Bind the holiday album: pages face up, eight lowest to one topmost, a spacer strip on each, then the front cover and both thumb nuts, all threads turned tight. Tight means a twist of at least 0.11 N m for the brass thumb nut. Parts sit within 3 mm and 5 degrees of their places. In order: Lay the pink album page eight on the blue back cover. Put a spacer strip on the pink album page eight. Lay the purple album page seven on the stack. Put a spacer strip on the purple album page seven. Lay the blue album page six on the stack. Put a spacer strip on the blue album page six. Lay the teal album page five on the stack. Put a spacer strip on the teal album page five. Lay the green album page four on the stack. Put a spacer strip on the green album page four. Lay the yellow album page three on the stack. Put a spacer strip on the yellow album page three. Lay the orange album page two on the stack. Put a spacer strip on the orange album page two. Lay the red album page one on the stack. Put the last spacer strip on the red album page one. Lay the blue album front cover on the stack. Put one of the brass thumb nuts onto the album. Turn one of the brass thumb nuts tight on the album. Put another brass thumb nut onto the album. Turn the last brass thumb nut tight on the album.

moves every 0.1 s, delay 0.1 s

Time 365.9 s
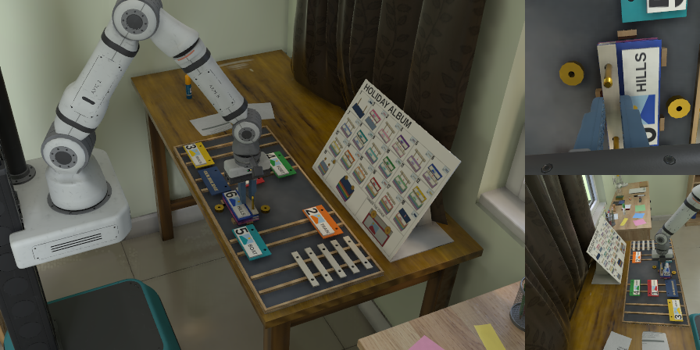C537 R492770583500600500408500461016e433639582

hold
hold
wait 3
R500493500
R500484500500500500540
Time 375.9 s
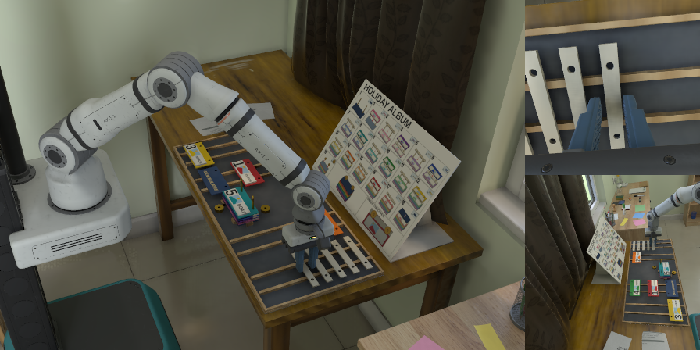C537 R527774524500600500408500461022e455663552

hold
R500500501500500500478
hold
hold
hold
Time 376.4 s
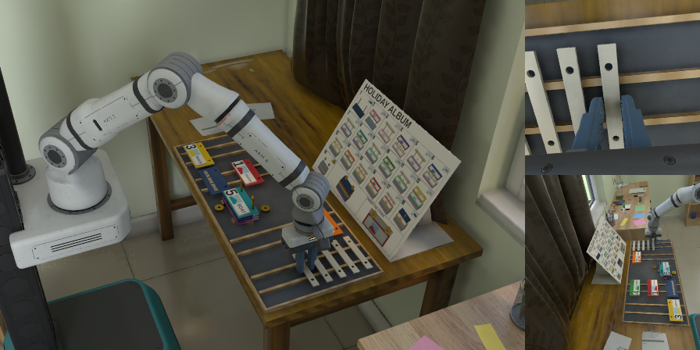C537 R527774524500600500408500461016e455663552

hold
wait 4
R500493500
R498486502
R492480513
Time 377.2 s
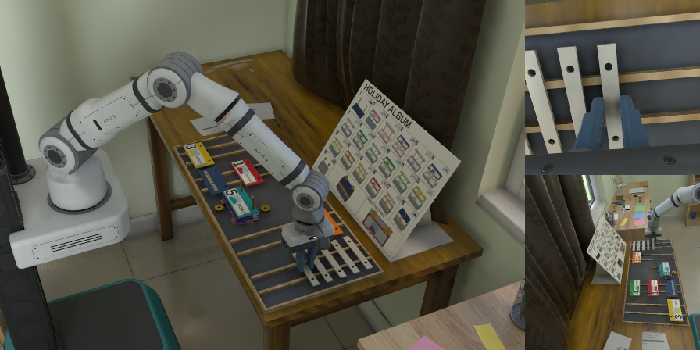C537 R527771524500600500408500461015e454662553

R483479527
R476479538
R472480543
R471482546
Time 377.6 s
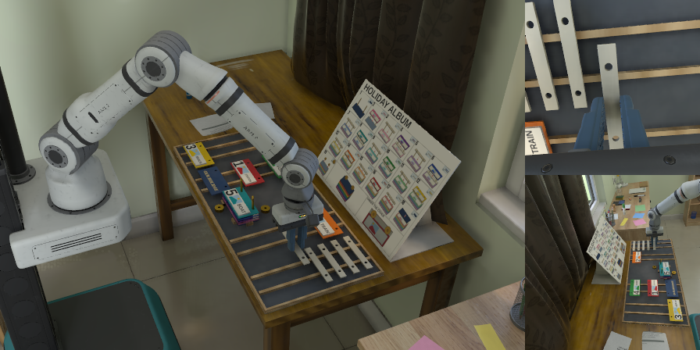C537 R519763538501600500408500461015e446651561

R471483547
R470485547
R470487547
R469490548
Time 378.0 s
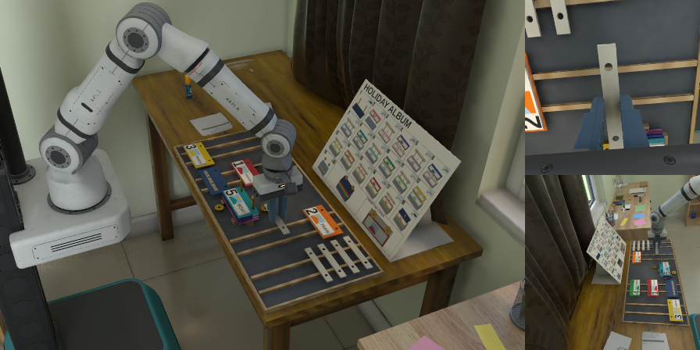C537 R507757557500600500408500461015e435641571

R470494548
R470498547
R472500545
R476501537
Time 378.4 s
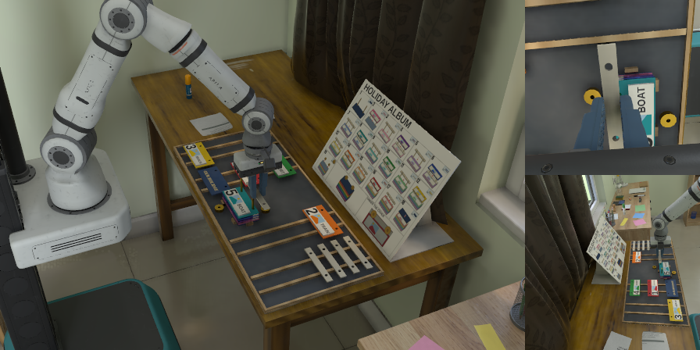C537 R496756576500600500408500461015e426635579

R483501526
R491501513
R497500505
hold
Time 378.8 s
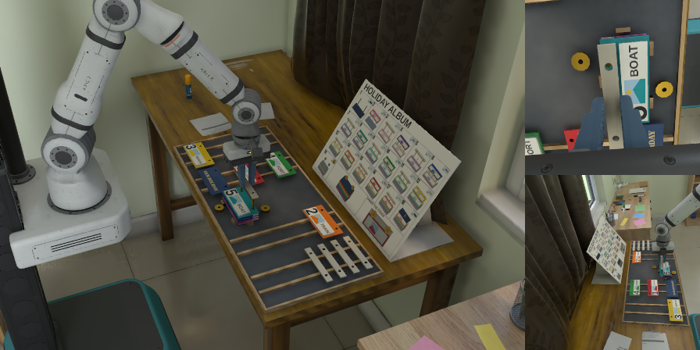C537 R491756583500600500408500461015e423633582

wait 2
R500502500
R501504500
R501507500
R501509499
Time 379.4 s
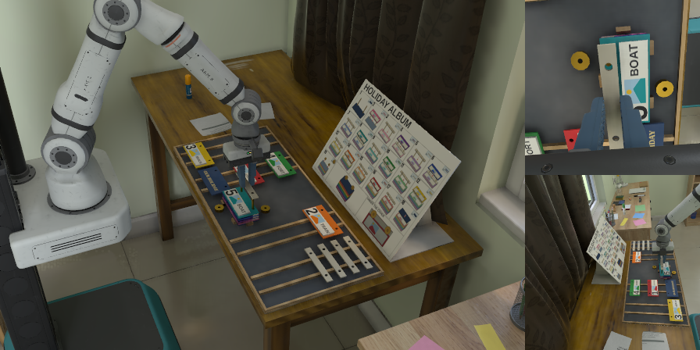C537 R492757583500600500408500461015e425634582

R500514499
R499518500
R500520501
R500518500
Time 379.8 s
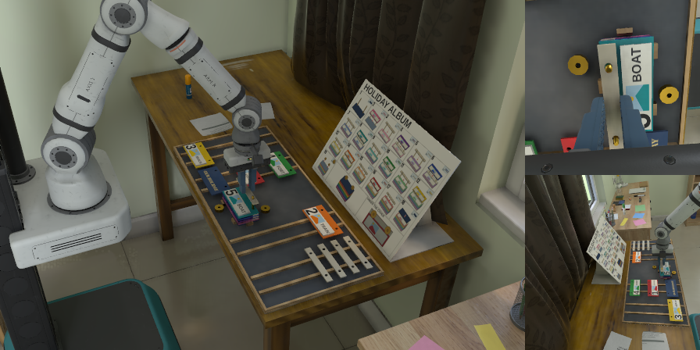C537 R492763583500600500408500461015e429636582

R500513500
R500508500500500500510
R500503500500500500508
R500501500
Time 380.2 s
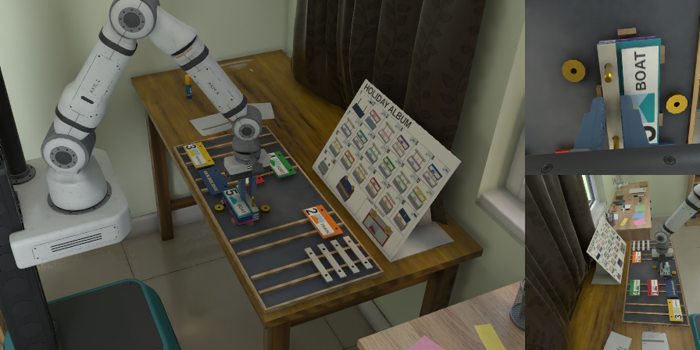C537 R492768583500600500408500461021e432638582

hold
hold
hold
R500493500
R500485501500500500540
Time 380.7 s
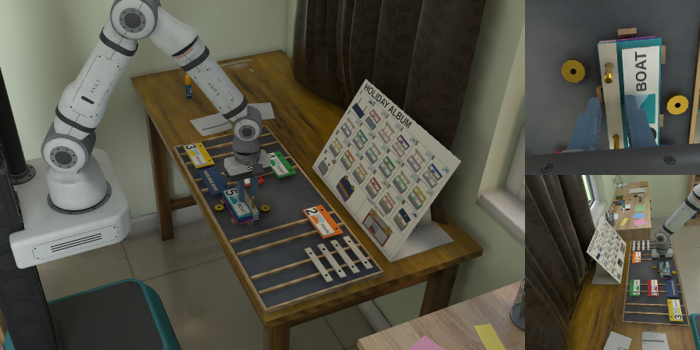C537 R492767583500600500408500461023e431638582

R503473508500500500540
R507467517500500500540
R515474531500500500540
R520488543500500500533
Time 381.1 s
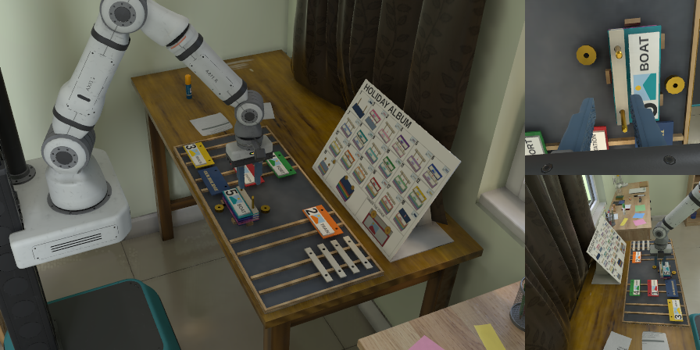C537 R495756589500600500408500461044e426635585

R523502550
R523509551
R522513549
R523515549
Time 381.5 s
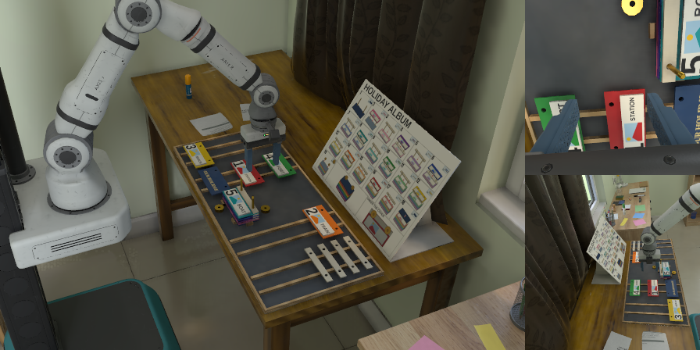C537 R504759609500600500408500461068e434640593

R522515549
R521515546
R516515536
R511515523
